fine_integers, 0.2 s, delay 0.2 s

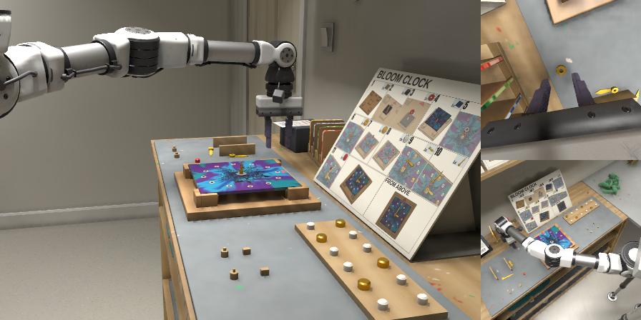R 938 21 886, 0 0 -100, -82 57 0, 39. Base. Camera 42 -823 1182, 65 71 -27, 74 -67 0
93777,2127,88586,14581,-27820,-2,3864,0,0,0

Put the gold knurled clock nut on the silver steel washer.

93413,1909,84861,14681,-27768,105,3164,-2,-7,-3
